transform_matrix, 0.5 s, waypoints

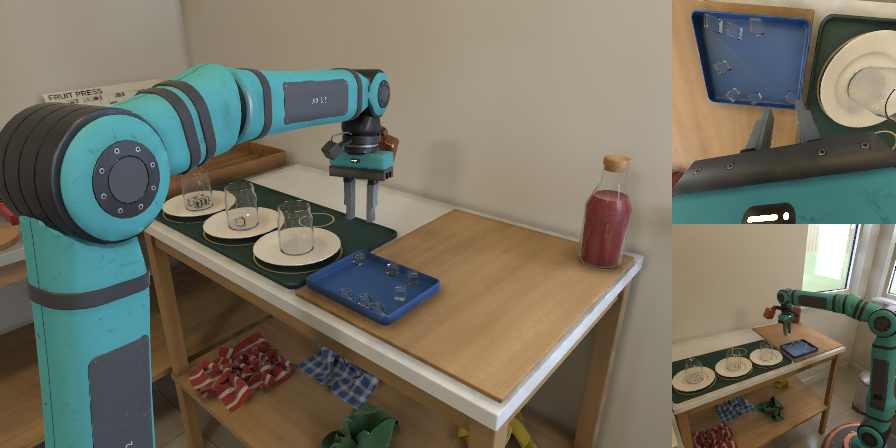R 676 71 129, -11 -4 -99, -17 98 -2, 31. Camera -60 -451 500, 72 57 -40, 61 -79 -4
matrix: -0.979 -0.175 -0.107 0.676 -0.171 0.984 -0.039 0.071 0.112 -0.020 -0.994 0.129; gripper: 0.031

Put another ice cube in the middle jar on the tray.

matrix: -0.964 -0.235 -0.122 0.673 -0.234 0.972 -0.028 0.001 0.125 0.002 -0.992 0.080
